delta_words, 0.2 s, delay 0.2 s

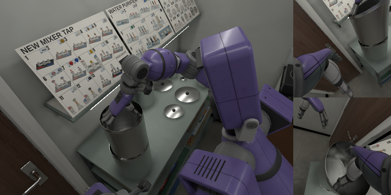R -129 503 448, 15 98 9, -91 18 -38, 96, tips 14 -3 123, 21 130 107, 4 129 110, -12 130 105. L -170 545 171, 0 100 0, 78 0 -62, 96, tips 15 12 123, 21 -106 124, 4 -106 125, -13 -107 122. Base. Camera 847, -8 65 75, 99 11 0

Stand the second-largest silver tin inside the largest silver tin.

R left 9 down 4 away 10 cw 2t514447456i500501500m499524478r490523475 L right 0 B500500500
